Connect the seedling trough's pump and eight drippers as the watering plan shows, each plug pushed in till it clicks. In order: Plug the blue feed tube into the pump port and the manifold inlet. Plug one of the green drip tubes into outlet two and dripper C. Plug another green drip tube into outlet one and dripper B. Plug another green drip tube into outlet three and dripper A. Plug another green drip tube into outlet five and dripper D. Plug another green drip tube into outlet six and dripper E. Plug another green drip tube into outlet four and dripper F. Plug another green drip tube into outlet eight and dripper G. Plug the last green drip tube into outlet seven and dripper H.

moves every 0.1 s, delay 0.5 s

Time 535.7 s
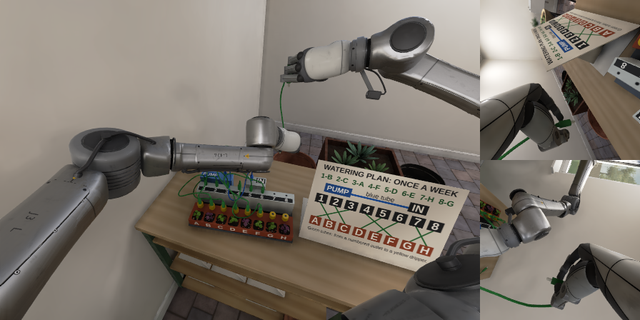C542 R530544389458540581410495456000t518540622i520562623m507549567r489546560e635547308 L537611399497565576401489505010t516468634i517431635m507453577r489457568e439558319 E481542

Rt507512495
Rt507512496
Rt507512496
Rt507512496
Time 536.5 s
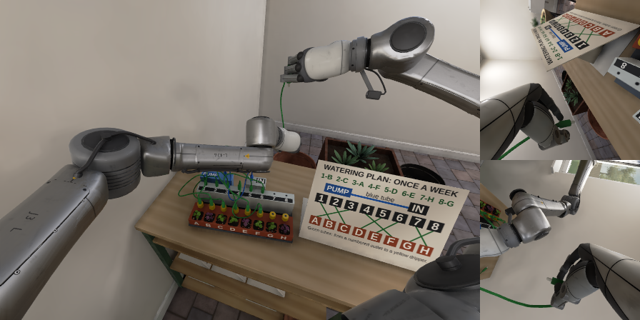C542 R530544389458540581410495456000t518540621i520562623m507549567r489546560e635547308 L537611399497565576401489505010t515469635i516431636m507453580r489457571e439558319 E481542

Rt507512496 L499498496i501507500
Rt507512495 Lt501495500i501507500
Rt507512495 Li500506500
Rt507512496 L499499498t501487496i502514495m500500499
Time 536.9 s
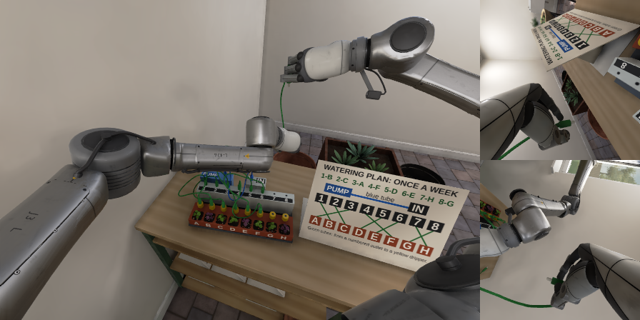C542 R530544389458540581410495456000t518540621i520562623m507549567r489546560e635547308 L537611399497565576401489505010t515469635i516431636m507453580r489457571e439558319 E481542

Rt507512496 Lt503471487i505529485m500500497r500499497
Rt507512496 Lt506457477i509540474m500500496r500500497
Rt507512495 Lt506458477i509540474r500500497
Rt507512495 Lt506458477i509541474m500500497r500500497
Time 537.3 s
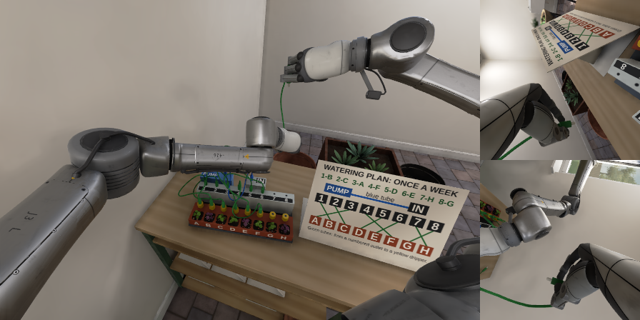C542 R530544389458540581410495456000t518540621i520562623m507549567r489546560e635547308 L537611398497565576401489505002t516464635i517437637m507453580r489457571e438558319 E481542

Rt507512496 Lt505459478m500500497r500500497
R500502497t507512496 L500501497t504464482i508539478m500500497r500500497
R502510494500502500500t507512496 L502507495499501499500t503471487i507533483m500500497r500499497
R505521491501504500500t507512495 L505515491498501498500t502479492i505525489m500500497r500499497
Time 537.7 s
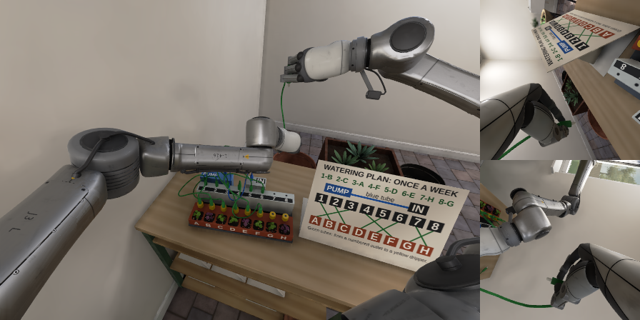C542 R530544389458540581410495456000t518540622i520562623m507549567r489546560e635547308 L537611398497565576401489505000t517461634i518440636m507453577r489456568e438558319 E481542

R509532486501506500500t507512495i501487493 L507523484498502496500t501481493i504522490m500500497r500499497
R513539483502507500500t507512495 L508530476499503495500t501481493i504522491m500500497r500499497
R515544481502508501500t507515494i502485491 L506533469500504494500t502479492i504524490m500500497
R516545481502508501500t508518492i504482490 L504533467500506494500t502478491i502524489m500499498r500498499
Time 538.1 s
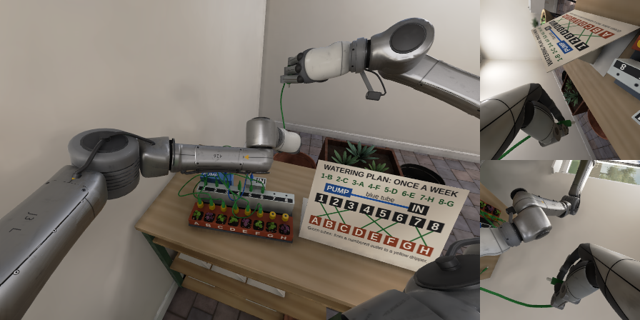C542 R530545389458540581410495456000t518540622i520562623m507549567r489546560e635547308 L537611397497565576401489505000t517460634i517439636m507453573r489456565e438559319 E481542

R515542482502508501500t508521491i505480488 L503530468500507494500t502477491i502525488
R513537485501507501500t508524489i505477486 L503527472500507494500t503473489i505529486m500499499
R510531488501505501500t508527487i506475483 L503525477499506495500t503471488i506530486
R507525492500504500500t508527486 L502523483499505496500t503470487i506531485
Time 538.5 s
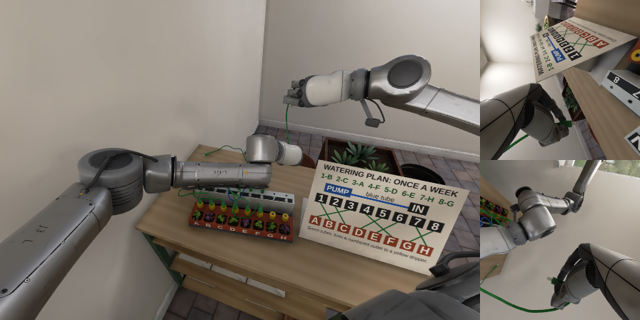C542 R535559384465538586407495464000t518540621i519562623m507549567r489546560e639549299 L540622391503567574401495509000t517461634i520439636m507453570r489455561e437568318 E481542

R503517495t508526486 L502520490t502478492i504523490m500499499
R501510497500501500500t508525487i506476484 L500516495500501499500t502480493i504521491m500499500
Rt508522489i505478486 L499509497t502480493
Rt507517493i503483491m500500499r500501499 Lt502480493
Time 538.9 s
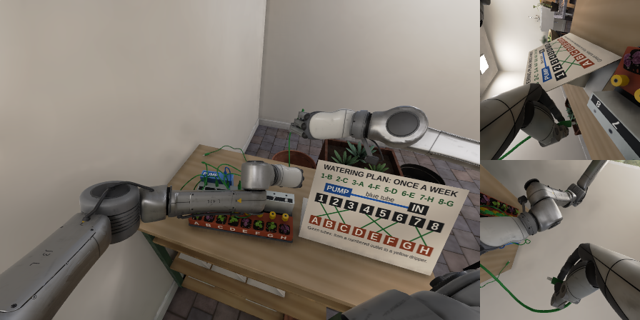C542 R542576378474536590404494474000t518540621i519561623m507549567r489546560e644556288 L543634379516566573402504518000t517462634i517439636m507452568r489453560e432585312 E481542

Rt507511495i502488494 Lt502479492i500522490
R499499498t506511496 Lt503478492
Rt507511496i500487493m500500501 Lt503477491i501523489
Rt507511495i502488494r500500501 L500499499t503476491
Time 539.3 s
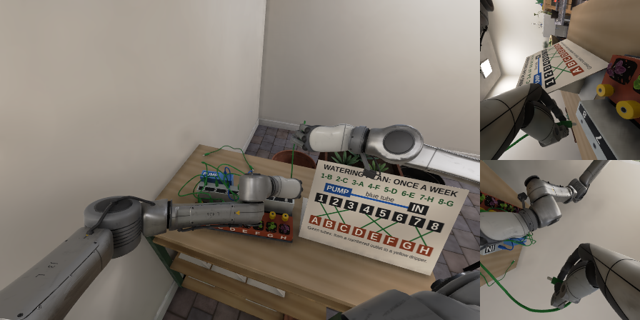C542 R543583377476535590403493477000t518540621i519561623m507549567r489546560e645561284 L543642375520566572402506521001t516462634i521439636m507451567r489453560e432593309 E481542

Rt507512495 Lt503476491
Rt507512495r500499501 Lt504476491i503524489
Rt507512496
Rt507512496 L499499499500500499500
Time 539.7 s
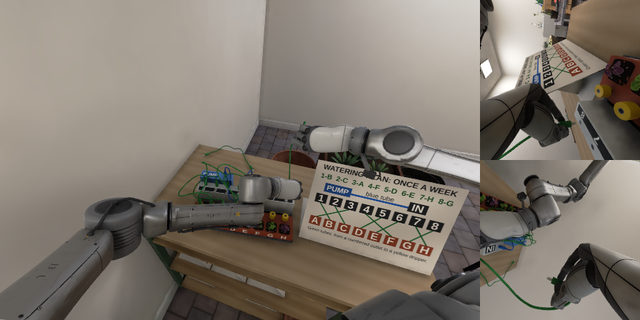C542 R543583377476536590403493477000t518540622i519562623m507549566r489547559e645561284 L543643375520566572402506521001t516462634i517440636m507451567r489453560e432594308 E481542

Rt507512496 L499501499500500496500
Rt507512496 L499503500500500494500t503477492i504522491
Rt507512495 L499503500501500493500t503479492i504520491
Rt507512495 L500503500501500494500
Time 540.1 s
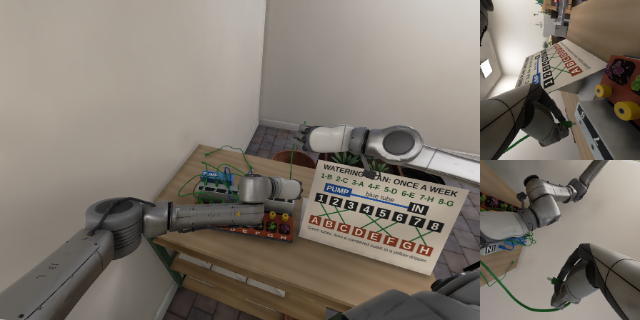C542 R543583377476536590403493477000t518540621i519562623m507549567r489547560e645561284 L544643375520566572402506521001t516462634i518440636m507451567r489453560e432594308 E481542

Rt507512495 L500504499
Rt506511496 L499504499t503480493i499522491
Rt506511496 L499503498t504479492i499523490
Rt506511496 L499504498
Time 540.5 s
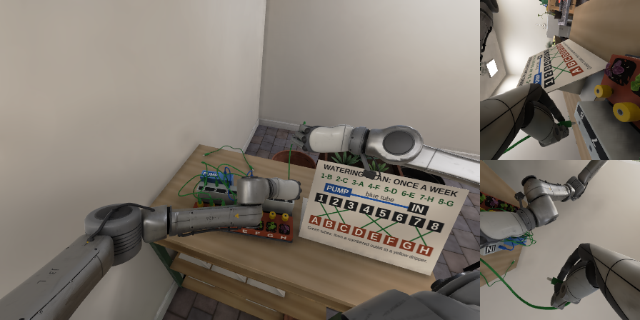C542 R543583377476536590403493477000t518540622i519562623m507549567r489546560e645561284 L544644376524565572403512521001t516462634i518439636m507451567r489453560e431597307 E481542

Rt506512496 L500504498t505477492
Rt506512496 L499503499t505476491i505525489
Rt506511496 L499503499t505471488i506529486
Rt506511496 Lt506467485i507533482
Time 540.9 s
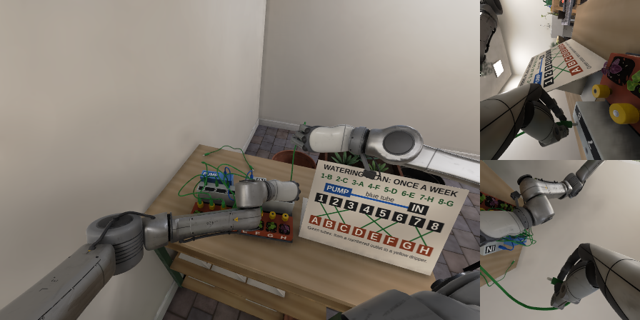C542 R543583377476536590403493477000t518540622i519562623m507549567r489546560e645561284 L544646376526564572404516521001t517462634i519439636m507451567r489453560e431602304 E481542

Rt506512496 Lt506464482i508537479
Rt506512496 L499503500t507460479i509540476
Rt506512496 Lt507458477i509541474
Rt506511495 L499500499t507459478
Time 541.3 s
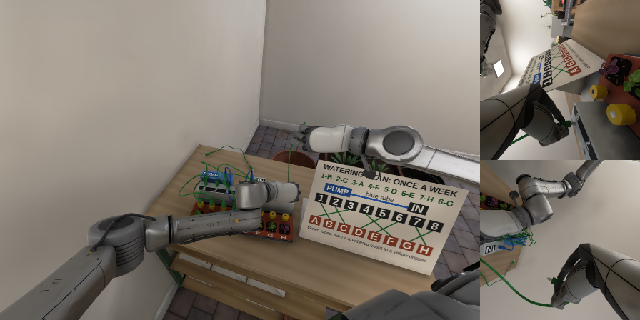C542 R543583377476536590403493477000t518540622i519562623m507549567r489546560e645561284 L544646376527564573404516522000t517461634i517439636m507451567r489453560e432603303 E481542

Rt506511495 L499498499t507459478
Rt506511496 L499496499t507460478i510542474
Rt506511496 L499495499t506461479i509541475
Rt506511496 Lt505468485i507535481m500500499r500500499
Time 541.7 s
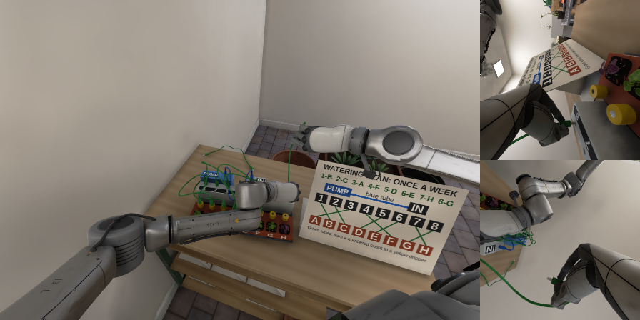C542 R543583377476536590403493477000t518540622i519562623m507549567r489546560e645561284 L544646376527563573404516522000t517461634i517439636m507451567r489453560e432603303 E481542

Rt506512496 Lt504476490i506528487m500500498r500499498
Rt506512496 Lt503481493i504522491m500500499r500500499
Rt506511496 Lt503481493
Rt506511496 L500498499500500501500m500500501r500500501
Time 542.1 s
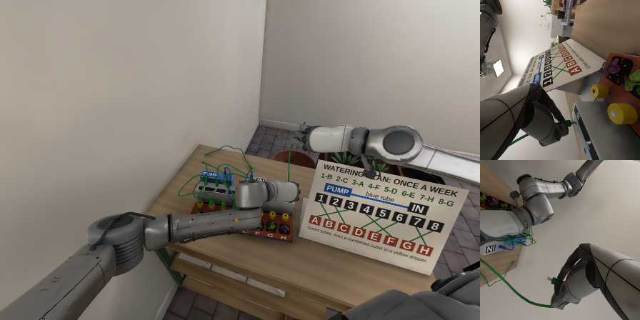C542 R543583377476536590403493477000t518540622i519562623m507549567r489546560e645561284 L544646376526564572404515521000t517460634i517439636m507451567r489453560e432602303 E481542

Rt506511496 L500497498499500503500
Rt506512496 L500497498499500505500
Rt506512496 L500497499499500506500
Rt506511496 L500499499499501505500
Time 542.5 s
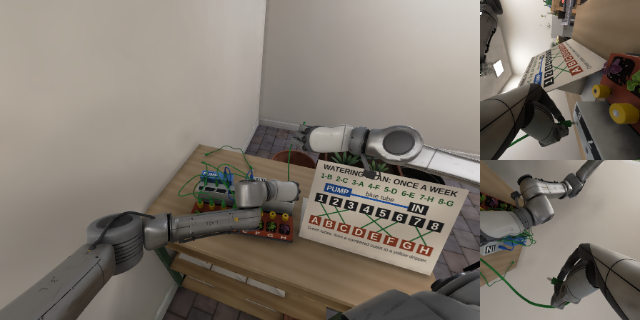C542 R543583377476536590403493477000t518540622i519562623m507549567r489546560e645561284 L544645376526564572404516521000t517461634i517439636m507451566r489453559e431602304 E481542

Rt506511495 L500501499
Rt506511495 L499503498500500501500
Rt506511496 L499504498
Rt506511496 L499504498
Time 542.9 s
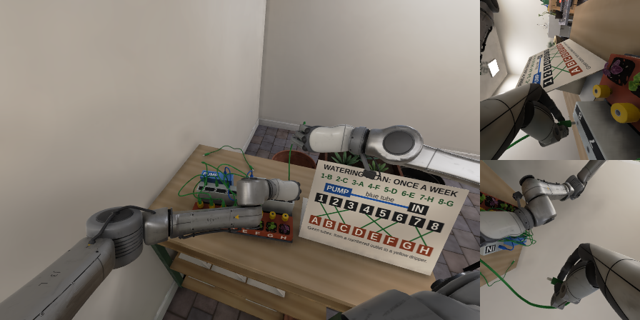C542 R543583377476536590403493477000t518540622i519562623m507549567r489546560e645561284 L544645376523566572403511521001t517462634i517439636m507451567r489453560e432599306 E481542

Rt506511496 L499504499
Rt506511496 L499503499t504476491i505526488m500501501r500501501
Rt506511496 L500502499t504472488i506530485
Rt506511496 L500502499t505468485i507534482
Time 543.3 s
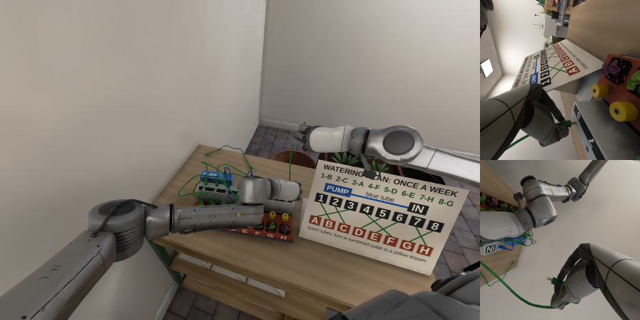C542 R543583377476536590403493477000t518540621i519562623m507549567r489546560e645561284 L544646376521567571403508522001t517462634i517439636m507451567r489453560e433595308 E481542

Rt506511496 Lt505464482i508537479
Rt506511496 Lt506460479i509540475
Rt506511496 Lt506459478i509542474
Rt506511496 Lt506459478
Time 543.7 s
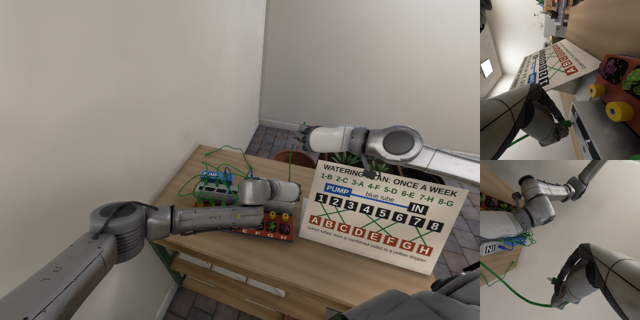C542 R543583377476536590403493477000t518540622i519562623m507549567r489546560e645561284 L544647376521567571403508522000t517461634i517439636m507451567r489453560e433596307 E481542

Rt506511496 L499503499t506460478i509542473
Rt506511496 L499505499t506460478
Rt506511496 L499506499t506460478
Rt506511496 L500507499t506460479
